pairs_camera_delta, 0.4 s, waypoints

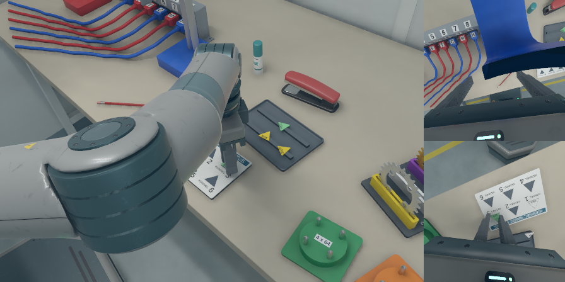R 37 47 817, 11 66 74, -24 -71 67, 24. L -189 -359 896, 11 66 75, 58 57 -59, 128. Camera 670, -11 -66 -74

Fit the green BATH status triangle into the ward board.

R: position x=+0 y=+1 z=+1 rotation rx=+0.0 ry=-0.1 rz=+0.0 grip=-2 | L: position x=+0 y=+0 z=+0 rotation rx=+0.0 ry=+0.1 rz=-0.1
